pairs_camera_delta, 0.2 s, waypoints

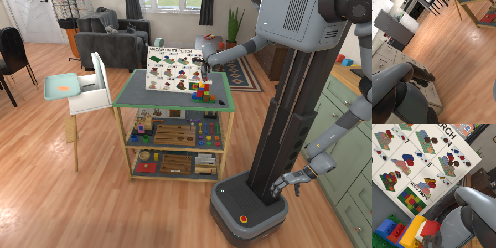R 117 -297 1360, 3 81 58, 0 -58 81, 25, tips 17 23 123, 25 65 125, 6 65 124, -14 43 57. L 467 321 1000, -13 91 39, 99 15 -1, 96, tips 17 13 122, 29 -106 123, 6 -107 125, -18 -107 121. Base. Camera 1520, 2 -81 -59

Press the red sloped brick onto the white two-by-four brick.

R: position x=+0 y=-2 z=-2 rotation rx=+0.0 ry=-0.1 rz=+0.0 grip=-15 thumb thumb_x=+4 thumb_y=+32 thumb_z=-11 index index_x=-1 index_y=-18 index_z=-6 middle middle_x=+0 middle_y=-14 middle_z=-6 ring ring_x=+0 ring_y=+0 ring_z=+0 | L: position x=+1 y=+0 z=+0 index index_x=+0 index_y=+0 index_z=+0 middle middle_x=+0 middle_y=+0 middle_z=+0 | base forward=+0 left=+0 turn_left=+0.0
